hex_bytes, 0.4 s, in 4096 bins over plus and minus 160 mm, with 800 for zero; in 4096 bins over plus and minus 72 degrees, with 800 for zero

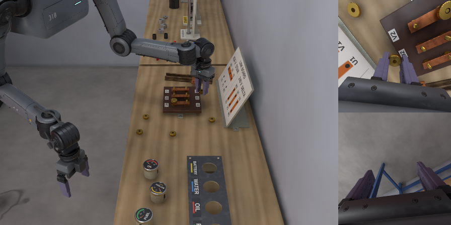R -329 942 888, 0 100 0, 43 0 90, 94. L 136 896 1397, 0 100 0, -78 0 62, 27. Base. Camera 1775, -1 59 81, 100 1 0

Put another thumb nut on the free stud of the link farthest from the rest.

8008008008008008000009E58F17B77FF7FD2C3FFF800800800
